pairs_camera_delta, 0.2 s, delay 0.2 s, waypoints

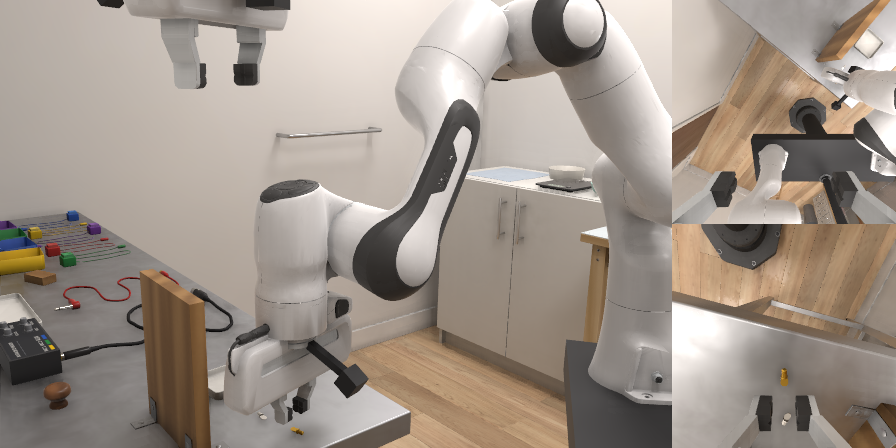R -55 232 825, 0 97 23, -62 18 -76, 19. L -89 -118 503, 0 97 23, 29 -22 93, 80. Camera 452, 0 -97 -23

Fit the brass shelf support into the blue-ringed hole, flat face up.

R: position x=+0 y=+17 z=+4 rotation rx=-0.2 ry=+0.8 rz=-0.1 | L: position x=+0 y=+0 z=+0
